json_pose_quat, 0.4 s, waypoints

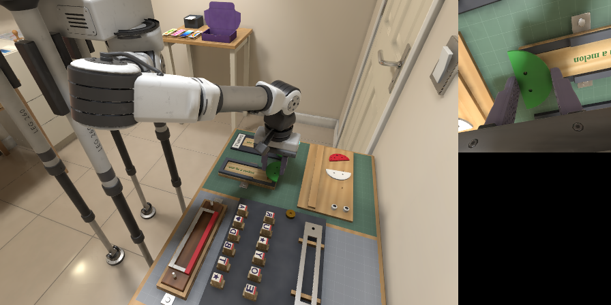R 627 -22 58, 0 0 -100, -100 1 0, 40. Base. Camera 700 -534 563, -28 70 -66, 93 35 -3
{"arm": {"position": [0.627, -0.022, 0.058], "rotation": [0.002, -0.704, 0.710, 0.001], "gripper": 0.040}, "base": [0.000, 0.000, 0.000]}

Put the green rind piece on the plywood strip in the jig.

{"arm": {"position": [0.608, -0.020, 0.052], "rotation": [0.000, -0.708, 0.706, 0.005], "gripper": 0.034}}
